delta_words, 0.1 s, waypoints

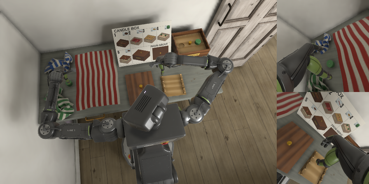R 129 1041 570, 6 98 -20, -28 20 94, 55, tips 15 12 124, 24 82 126, 6 82 125, -10 40 66, -22 39 60. L -517 1092 548, 0 100 3, 45 2 -89, 96, tips 15 12 123, 23 -102 125, 6 -106 125, -10 -40 67, -22 -39 59. Base. Camera 2052, -2 93 36, 100 2 0

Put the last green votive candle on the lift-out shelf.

R right 1 tipaway 0i500499500m500501500r500500500l500500500 L right 0 tipaway 0t500499501i500496498m500500500r500500501l500500500 B500500500
